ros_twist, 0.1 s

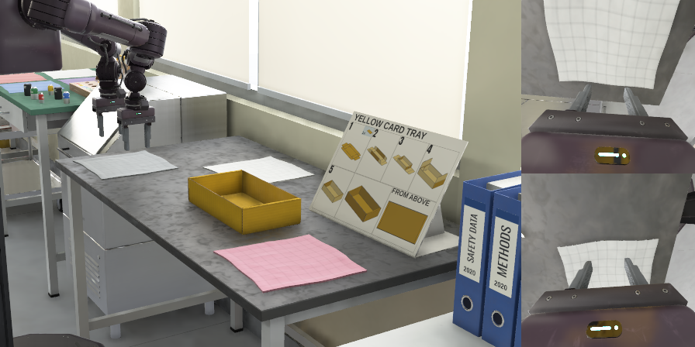R 412 101 893, 0 0 -100, -100 -2 0, 60. L 406 317 893, 0 0 -100, -100 -3 0, 59. Base. Camera -511 -2257 1523, 48 83 -28, 86 -50 0

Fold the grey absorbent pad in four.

right_twist: {linear: {x: 0.013, y: -0.012, z: -0.149}, angular: {x: 0.00, y: 0.00, z: 0.00}}
right_gripper: {position: 0.060}
left_twist: {linear: {x: -0.001, y: 0.006, z: -0.154}, angular: {x: 0.00, y: 0.00, z: 0.00}}
left_gripper: {position: 0.059}
cmd_vel: {linear: {x: 0.000, y: 0.000}, angular: {z: 0.00}}
